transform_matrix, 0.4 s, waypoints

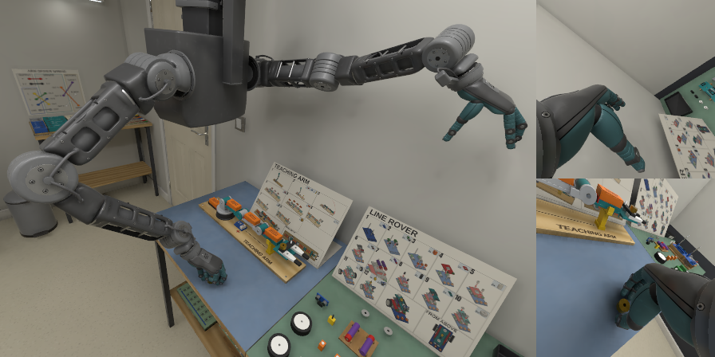R 224 -242 866, -1 0 -100, 91 42 -1, 36, tips 15 21 124, 24 73 125, 6 72 125, -10 40 66. L 790 54 1452, 14 25 -96, -99 2 -14, 96, tips 15 12 123, 21 -106 124, 4 -106 125, -13 -107 122. Base. Camera 633 -673 1591, -41 78 -47, 85 51 10
right matrix: -0.422 0.907 -0.008 0.224 0.907 0.422 0.004 -0.242 0.007 -0.006 -1.000 0.866; gripper: 0.036; thumb: 0.015 0.021 0.124; index: 0.024 0.073 0.125; middle: 0.006 0.072 0.125; ring: -0.010 0.040 0.066
left matrix: 0.017 -0.990 0.142 0.790 -0.968 0.020 0.251 0.054 -0.251 -0.142 -0.958 1.452; gripper: 0.096; thumb: 0.015 0.012 0.123; index: 0.021 -0.106 0.124; middle: 0.004 -0.106 0.125; ring: -0.013 -0.107 0.122
base: 0.000 0.000 0.000

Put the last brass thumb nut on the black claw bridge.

right matrix: -0.422 0.907 -0.008 0.225 0.907 0.422 0.003 -0.242 0.006 -0.006 -1.000 0.866; gripper: 0.023; thumb: 0.015 0.027 0.124; index: 0.024 0.064 0.125; middle: 0.006 0.064 0.125; ring: -0.010 0.040 0.065
